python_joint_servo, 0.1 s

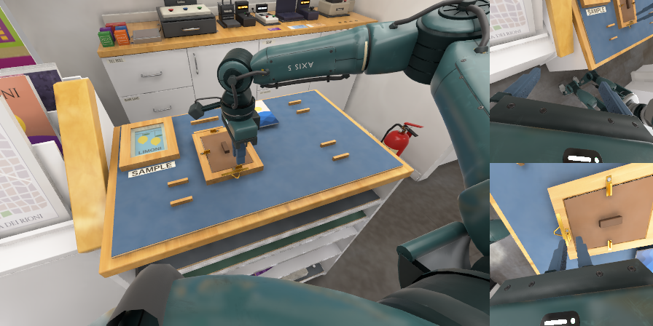R joints 104 35 -110 98 -80 76 -30, 473 -146 68, 0 1 -100, 100 -1 0, 18. L joints 11 71 18 104 108 -101 -11, 385 389 185, 21 -55 -81, -57 -74 36, 110. Torso joints 411. Base. Head -20 46. Camera 105 -28 440, 65 -24 -72, -34 -94 0
right.servo_j([1.808, 0.607, -1.920, 1.704, -1.396, 1.331, -0.517])
right.gripper.move(0.018)
left.servo_j([0.191, 1.236, 0.321, 1.818, 1.884, -1.761, -0.187])
left.gripper.move(0.110)
torso.move(0.411)
base.move(0.000, 0.000, 0.000)
head.move(-0.349, 0.801)

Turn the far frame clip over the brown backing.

right.servo_j([1.803, 0.608, -1.922, 1.722, -1.401, 1.325, -0.500])
